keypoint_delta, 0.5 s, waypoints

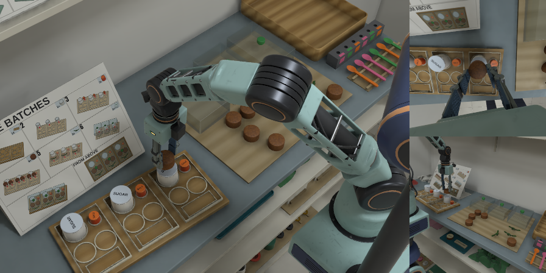R -104 1113 813, -6 100 6, 61 -1 79, 47. Base. Camera 1251, 0 79 62, 100 0 0

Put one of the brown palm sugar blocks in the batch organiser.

R373486356502500503496501496
